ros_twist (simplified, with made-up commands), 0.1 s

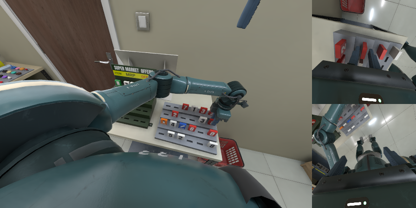R 288 -3 539, 0 0 -100, 0 -100 0, 110. L 535 -13 81, 0 -1 -100, -93 -36 1, 27. Base. Head 37 47. Camera 93 48 557, 55 41 -73, 60 -80 0

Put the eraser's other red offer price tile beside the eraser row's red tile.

right_twist: {linear: {x: 0.000, y: 0.000, z: 0.000}, angular: {x: 0.00, y: 0.00, z: 0.00}}
right_gripper: {position: 0.110}
left_twist: {linear: {x: -0.001, y: 0.001, z: 0.006}, angular: {x: -0.07, y: -0.05, z: 0.00}}
left_gripper: {position: 0.000}
cmd_vel: {linear: {x: 0.000, y: 0.000}, angular: {z: 0.00}}
head: {pan: 0.00, tilt: 0.00}
